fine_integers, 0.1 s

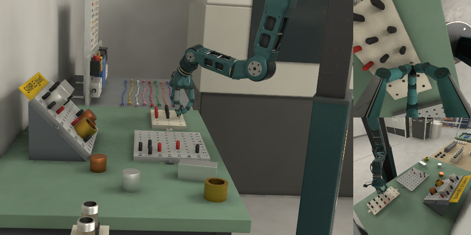R 460 -95 52, 0 0 -100, -88 47 0, 6, tips 0 -10 152, 11 6 152, -10 6 152. Base. Camera -238 1686 499, 36 -90 -24, -92 -38 6
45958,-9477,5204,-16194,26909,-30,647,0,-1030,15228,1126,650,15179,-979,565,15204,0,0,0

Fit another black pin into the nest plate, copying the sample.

45223,-8271,8130,-16201,26906,-28,0,0,269,14528,-323,-199,14334,526,-338,14197,14,-1,-4
